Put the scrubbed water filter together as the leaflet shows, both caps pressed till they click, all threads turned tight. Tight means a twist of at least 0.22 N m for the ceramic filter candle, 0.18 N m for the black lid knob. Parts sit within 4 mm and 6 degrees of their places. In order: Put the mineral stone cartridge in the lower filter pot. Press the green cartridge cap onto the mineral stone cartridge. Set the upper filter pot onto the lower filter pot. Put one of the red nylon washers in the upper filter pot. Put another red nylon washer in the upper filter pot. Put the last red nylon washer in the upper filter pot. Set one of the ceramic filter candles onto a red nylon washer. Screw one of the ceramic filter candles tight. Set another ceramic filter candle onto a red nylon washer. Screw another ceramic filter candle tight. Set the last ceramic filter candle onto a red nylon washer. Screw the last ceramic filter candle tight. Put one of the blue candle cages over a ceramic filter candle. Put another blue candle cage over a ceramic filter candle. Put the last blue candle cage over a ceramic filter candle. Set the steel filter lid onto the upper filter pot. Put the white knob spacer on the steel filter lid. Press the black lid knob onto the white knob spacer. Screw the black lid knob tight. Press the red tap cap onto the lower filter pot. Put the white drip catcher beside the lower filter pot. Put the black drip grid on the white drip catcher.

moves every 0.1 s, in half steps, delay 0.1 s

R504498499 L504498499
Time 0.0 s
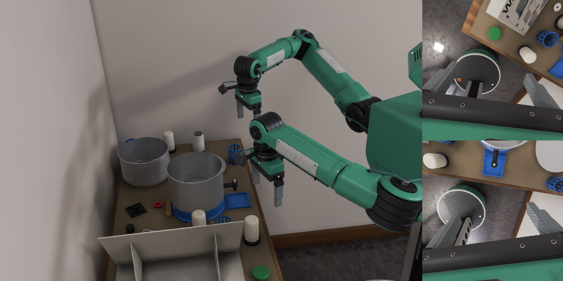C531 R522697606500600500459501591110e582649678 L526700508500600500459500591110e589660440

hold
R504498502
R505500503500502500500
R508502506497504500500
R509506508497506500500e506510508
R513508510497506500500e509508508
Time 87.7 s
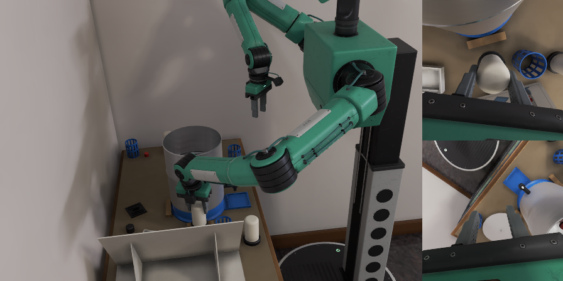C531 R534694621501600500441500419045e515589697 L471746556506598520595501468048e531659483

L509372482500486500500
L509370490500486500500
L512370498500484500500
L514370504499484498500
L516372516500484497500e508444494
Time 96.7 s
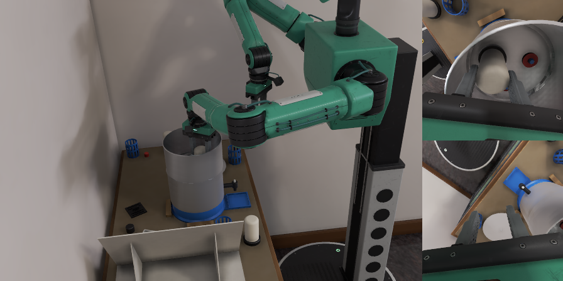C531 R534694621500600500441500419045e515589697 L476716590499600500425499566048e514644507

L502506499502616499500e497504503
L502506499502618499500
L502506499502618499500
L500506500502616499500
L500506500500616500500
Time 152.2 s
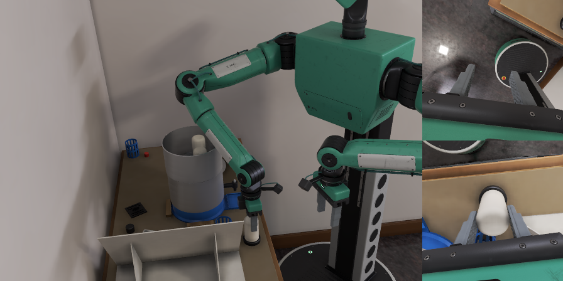C531 R520765549501600500517500401048e472657610 L567713492499600500468500595058e650641454

R489420506500460500500
R482396513500438500500
R472380516500418500500e487408537
R464374519502404499500e487404550
R461374522502398499500e492412556
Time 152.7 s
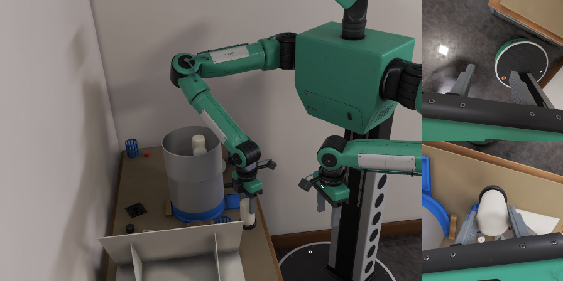C531 R514741551500600500565500424048e468636619 L567713492499600500468500595058e651641454

R461376522502396499500e494424562
R459380523500394500500e497436568
R459384523500392500500e498446569
R461388528502392499500e499458571
R457392530502394499500e501468570
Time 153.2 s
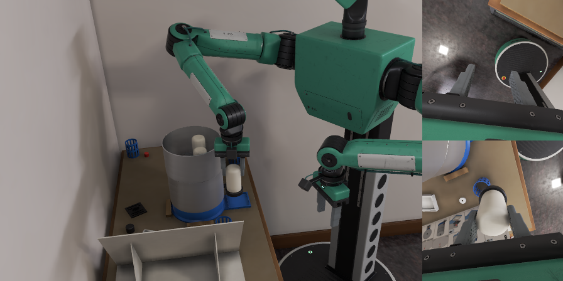C531 R504710556500600500599500510048e468619637 L567713492499600500468500595058e651641454

R451396535500394500500e502474574
R446402542500394500500e503482576
R441412551502394499500e504494580
R435422559502394499500e505504584
R425438573500392500500e507514590
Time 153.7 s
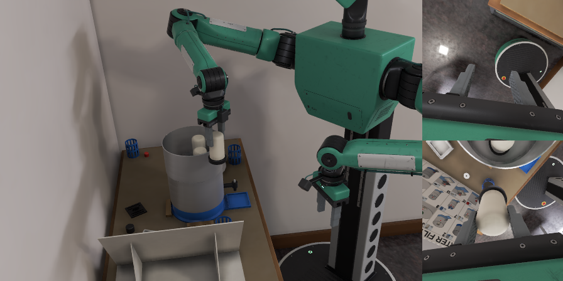C531 R491686565500600500555500583048e468615655 L567713492499600500468500595058e650641454

R417454582500392500500e510522593
R412476591500396500500e513534593
R410496595500398500500e516542591
R415518591500406500500e517546580
R424534581501420502500e517540564
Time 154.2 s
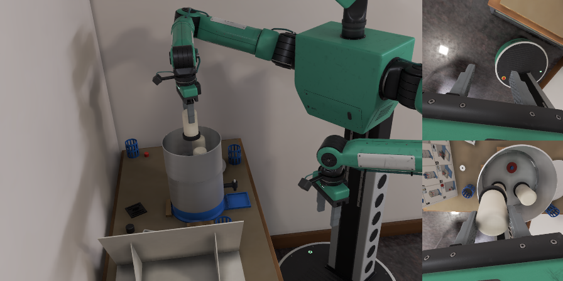C531 R467677589500600499454501589048e473624685 L567713493499600500468500595058e650641454

R451540556501442502500
R476538530501462502500
R491524510501482502500
R498508501501494502500
hold
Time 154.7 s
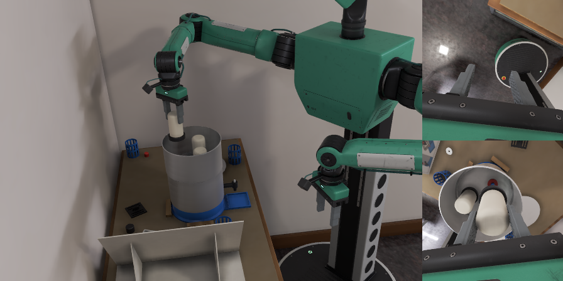C531 R456686599500600500424500565048e475629692 L567713493500600500468500595058e650641454

hold
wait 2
R503496500
R504496499
hold
hold
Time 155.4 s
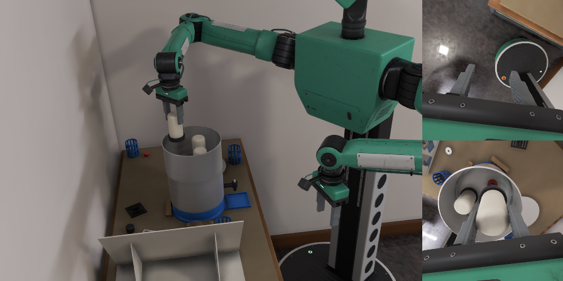C531 R457686599500600500423500564048e474629691 L567713493500600500468500595058e650641454

hold
R503516500
R503538500
R501564502
R501582502
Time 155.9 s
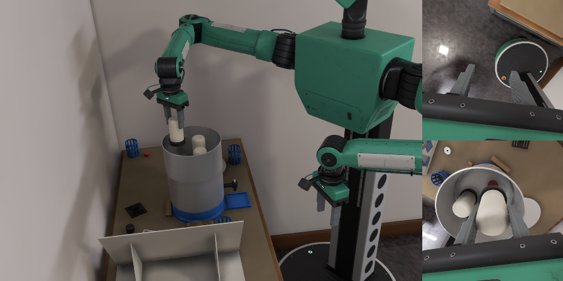C531 R457694599500600500423500564048e474632691 L567713493500600500468500595058e650641454

R501590502e491522486
R503584500e491518486
R504566502e493516488
R504546502e495508491
R501532502e495510491
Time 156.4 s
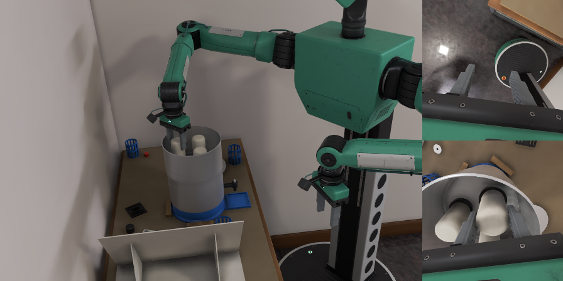C531 R457714599500600500423500564048e472636689 L567713493500600500468500595058e650641454

R503522500e495510491
R504512502e496504493
Re498502494
hold
hold
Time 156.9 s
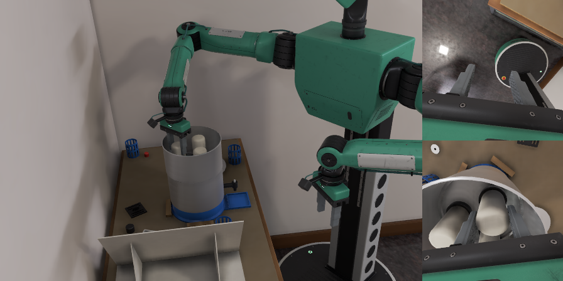C531 R457717599500600500423500564048e472637688 L567713493499600500468500595058e650641454

R503506503501540502500
R503506503501582502500
R503506503501604502500e498496494
R503506503501612502500
R503506503501618502500
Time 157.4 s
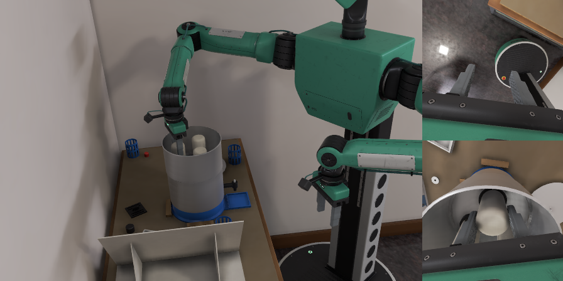C531 R457717599500600500482500598048e472637689 L567713493500600500468500595058e650641454

R503506503501620502500
R503506503501618502500e496502493
R503506503501618502500
R504506502501620502500e496498493
R504506502501620502500
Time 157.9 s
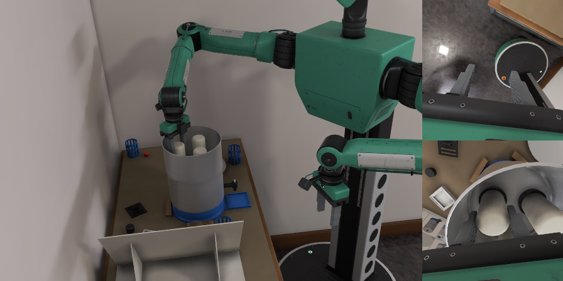C531 R457717599500600500579500561048e472638689 L567713493499600500468500595058e650641454

R504506502500620500500
R504506502502618499500e498500494
R504506502502618499500
R503506500500618500500
R503506500500620500500e498500494
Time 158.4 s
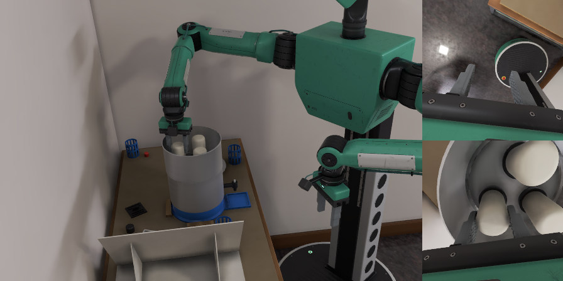C531 R457717600500600500595500469048e472638689 L567713493499600500468500595058e650641454

R503506500500620500500
R503506500500620500500
R503506500500618500500e498500494
R502506499500618500500
R502506499500618500500
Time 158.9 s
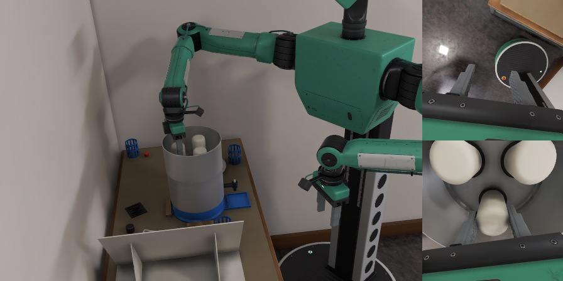C531 R457717599500600500505500400048e472638689 L567713493499600500468500595058e650641454

R502506499500620500500e496500493
R500506500500620500500
R500506500500620500500
R500506500500618500500e498502494
R501502502500610500500
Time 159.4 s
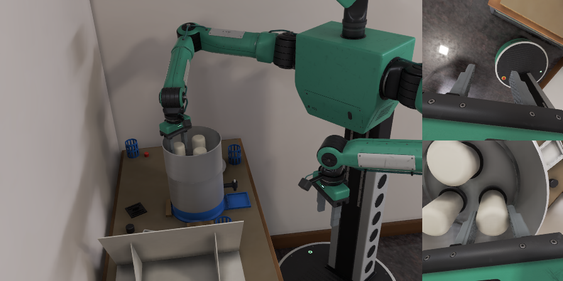C531 R457717599500600500414500449048e472638688 L567713493499600500468500595058e650641454

R501498502500596500500
R501498502500558500500
R501496502500522500500
hold
hold
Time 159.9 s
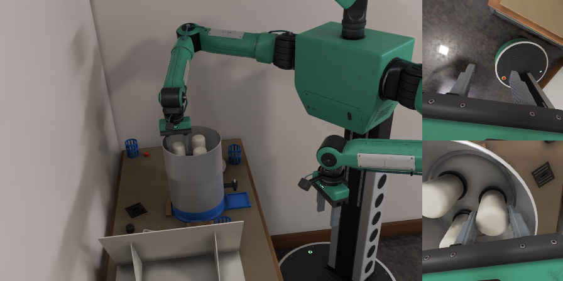C531 R457717599500600500400500492048e472639689 L567713492500600500468500595058e650641454

R501498502500500500512
hold
hold
hold
R503498500500494500500
R503498500500460500500e498492494
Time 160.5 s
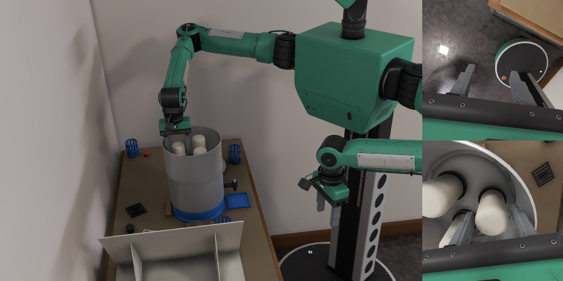C531 R457717599500600500400500492060e472639689 L567713493500600500468500595058e650641454

R504498502500424500500
R504498502500400500500
R503498500500388500500
R503498500500384500500e497498497
R503498500500382500500
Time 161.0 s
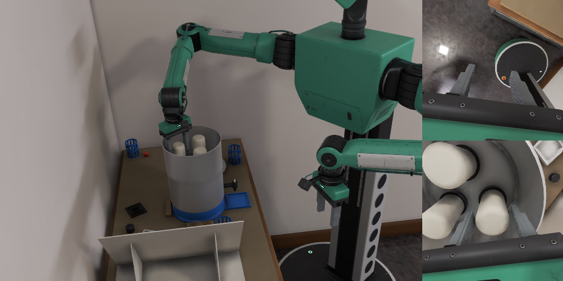C531 R457717599500600500428500430060e472638689 L567713493500600500468500595058e650641454

R503498500500382500500
R501498502500382500500e498500494
R501498502498384501500
R503498500498384501500e499496496
R504498502500384500500
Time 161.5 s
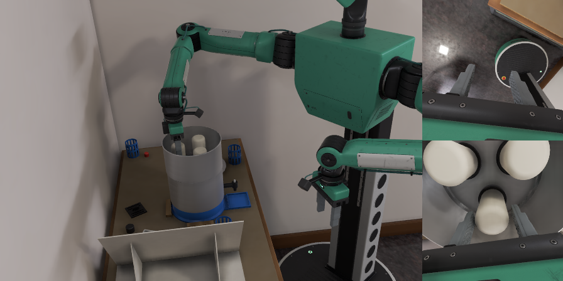C531 R457717599500600500538500408060e472638689 L567713492500600500468500595058e650641454

R503496503500384500500
R501498502500382500500e499498498
R501498502500382500500
R503498500500384500500
R503498500500384500500e498498494
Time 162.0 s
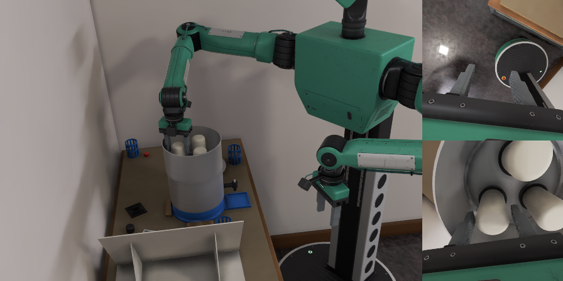C531 R457717599500600500600500490060e472638689 L567713493500600500468500595058e650641454

R503498500502384499500
R503498500500384500500
R503498500500382500500e499500498
R503498503500382500500
R501498502502384499500
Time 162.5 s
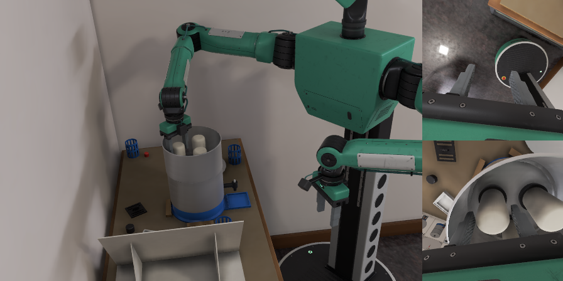C531 R457717599500600500555500583060e472638689 L567713493500600500468500595058e650641454

R501498502502384499500e498494494
R503498500500384500500
R503498500500384500500
R504498502500382500500
R501498502500384500500e498496494
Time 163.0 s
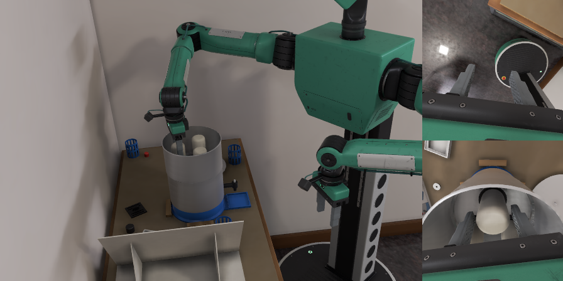C531 R457717599500600500453500588060e472638689 L567713492500600500468500595058e651641454

R501498502500392500500
R502498499500406500500
R503500500500442500500
R503498500500480500460
R501498502500498500460
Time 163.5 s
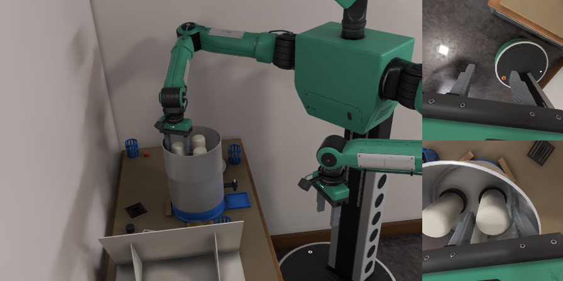C531 R457717599500600500405500530060e472638689 L567713492500600500468500595058e650641454

R503496500500500500460
R503498500500500500490
R503498500500508500490
R503502500500540500490
R503506500500576500500e496500493
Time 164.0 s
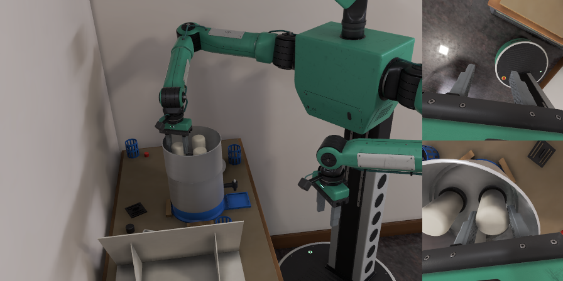C531 R457717599500600500406500535048e472638689 L567713493500600500468500595058e650641454

R503506500500600500500
R503506500500612500500e497498490
R504506502500618500500
R504506502500620500500
R504506502500618500500e498498494
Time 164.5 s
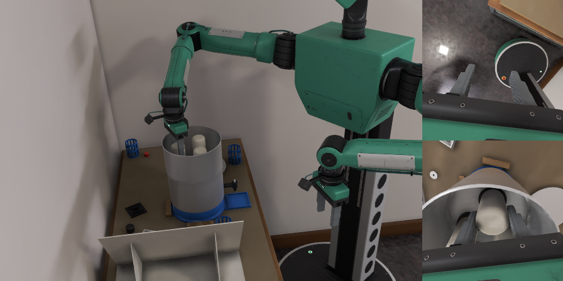C531 R457717599500600500475500597048e472638689 L567713493500600500468500595058e650641454

R504506502500618500500
R504506502500618500500
R504506502500618500500
R504506502500618500500e497500490
R504506502500618500500
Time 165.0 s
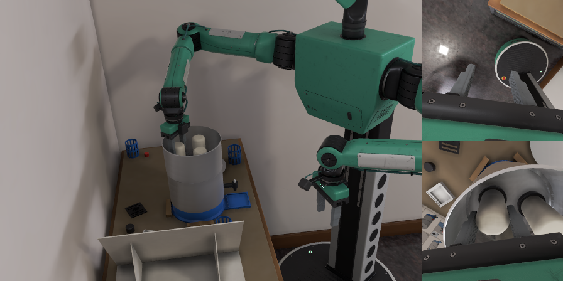C531 R457717599500600500574500568048e472638689 L567713493500600500468500595058e650641454

R504506502500618500500
R504506502500618500500
R504506502500618500500e498498494
R504506502500620500500
R504506502500620500500
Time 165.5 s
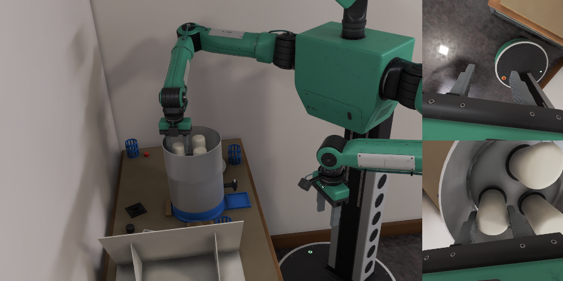C531 R457717599500600500594500467048e472638689 L567713493499600500468500595058e650641454

R504506502500618500500
R504506502500618500500e498498494
R504506502500618500500
R504506502500618500500
R504506502500618500500
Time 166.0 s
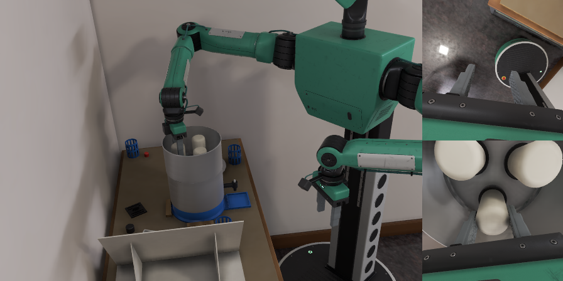C531 R457717599500600500515500401048e472638689 L567713492500600500468500595058e650641454

R504506502500618500500e498500494
R504506502500618500500
R504506502500618500500
R504506502500616500500e498500494
R504502502500610500500
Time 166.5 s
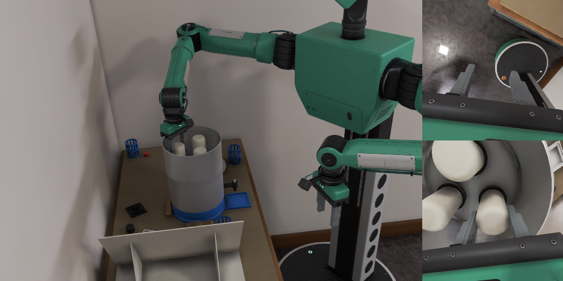C531 R457717599500600500427500432048e472639689 L567713493500600500468500595058e650641454

R504498502500596500500
R504496502500558500500
hold
R504496502500504500500
hold
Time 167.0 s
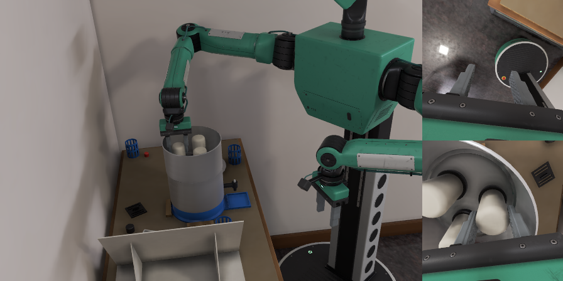C531 R457717599500600500400500492048e472639689 L567713493500600500468500595058e651641454

hold
R504496502500500500512
hold
hold
hold
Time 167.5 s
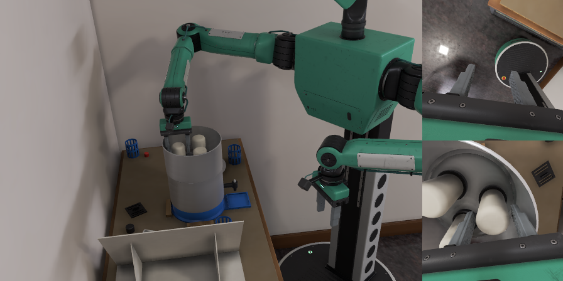C531 R457717599500600500400500492060e472639689 L567713493499600500468500595058e651641454

R501500502500494500500
R503500500500460500500
R503498500500424500500e498498494
R503498500500398500500
R501498502500388500500
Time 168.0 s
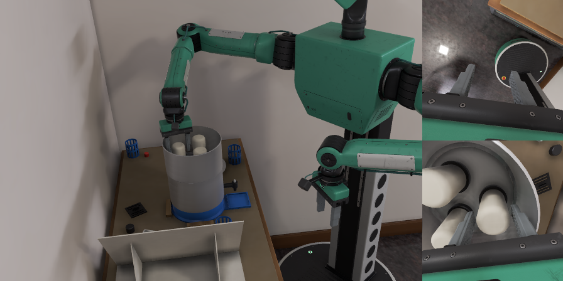C531 R457717599500600500410500456060e472639689 L567713493500600500468500595058e650641454

R501498502500384500500e498496494
R503498500500384500500
R503498500500382500500
R503498500500382500500e498500494
R501498502500382500500
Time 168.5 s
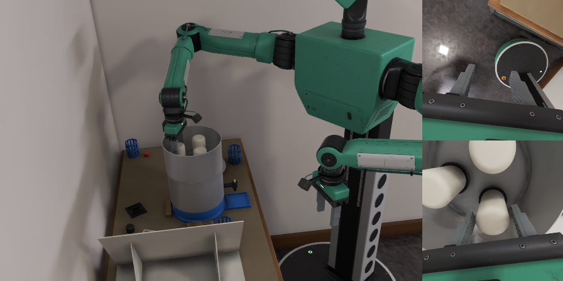C531 R457717599500600500496500400060e472638689 L567713493500600500468500595058e650641454

R503498500500384500500
R503498500500384500500e498494494
R503498500499384498500
R503498500499384498500
R503498503500382500500
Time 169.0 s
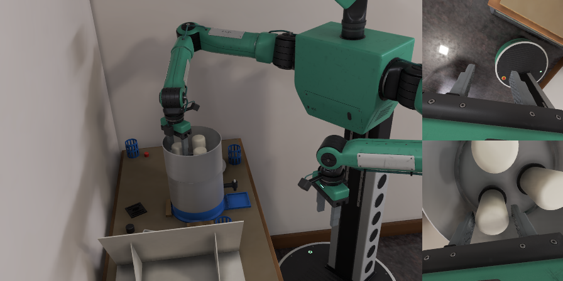C531 R457717599501600500586500449060e472638689 L567713493500600500468500595058e650641454

R501498502500382500500e498498494
R503498500500384500500
R503498500500384500500
R503498500500382500500e498496494
R501498502499382498500
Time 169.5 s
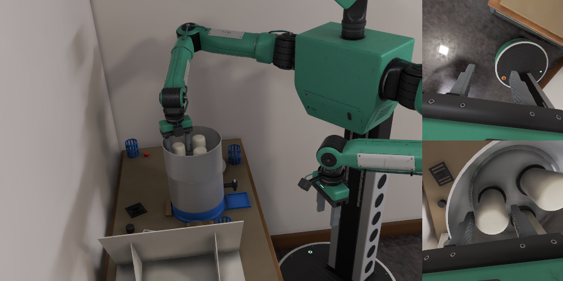C531 R457717599500600500591500543060e472638689 L567713493500600500468500595058e650641454

R501498502499384498500
R501498502500384500500
R503498500500384500500e497496490
R503498500500382500500
R503498500500382500500
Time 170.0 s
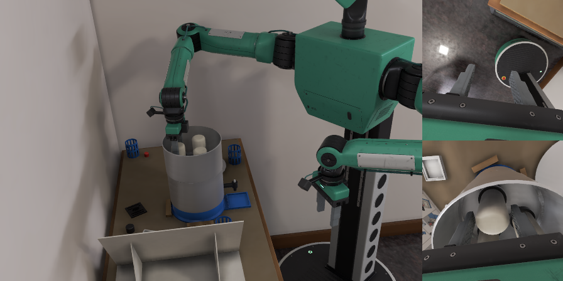C531 R457717599500600500494500600060e472638689 L567713493500600500468500595058e650641454

R504498502500384500500e498498494
R501498502500386500500
R501498502500392500500
R503498500500404500500
R503498500500442500500
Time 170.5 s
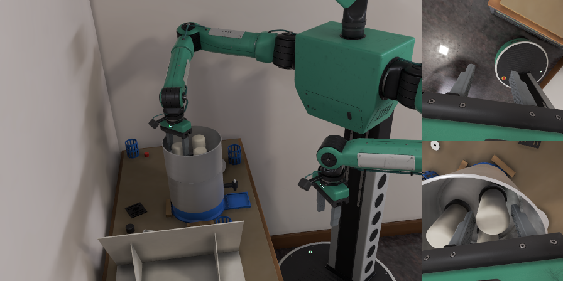C531 R457717599500600500415500553060e472638689 L567713493500600500468500595058e650641454

R501498502500480500460
R501498502500498500460
R503498500500500500460
R504498502500500500490
R503498500501506502490
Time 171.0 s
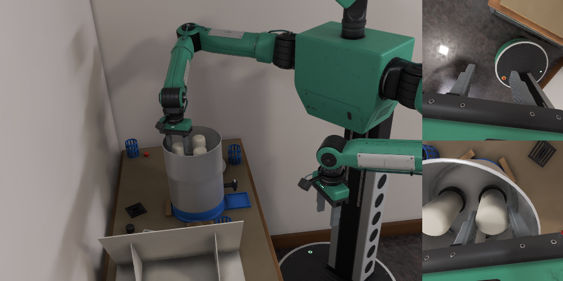C531 R457717599500600500405500530048e472638689 L567713493500600500468500595058e650641454

R503502500501540502490e496496493
R503506500501578502500
R504506502501602502500e497498490
R504506502501612502500
R504506502501618502500
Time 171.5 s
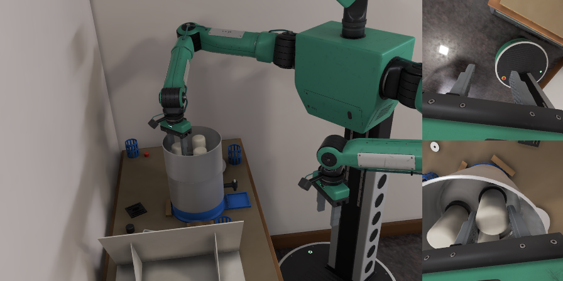C531 R457717599500600500437500578048e472638689 L567713493500600500468500595058e650641454

R504506502501618502500e496500493
R504506502501618502500
R504506502501618502500
R504506502501618502500e497500490
R504506502501620502500
